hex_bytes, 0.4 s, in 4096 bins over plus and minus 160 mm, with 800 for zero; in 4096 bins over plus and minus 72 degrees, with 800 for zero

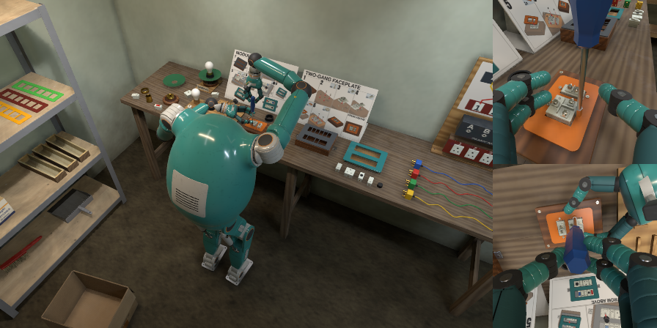R 35 1129 1515, -2 100 0, -83 -2 56, 12, tips 0 -15 145, 12 17 146, -12 12 146. L 24 1256 1521, 94 33 -11, -12 1 -99, 50, tips 0 34 145, 12 -33 147, -12 -33 147. Base. Camera 2171, 0 73 68, 100 0 0

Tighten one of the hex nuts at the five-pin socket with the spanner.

80B7D68007EE7F9D4BFFF800800800800800800800800800800800800800800800996800800800800800800800800800800800800
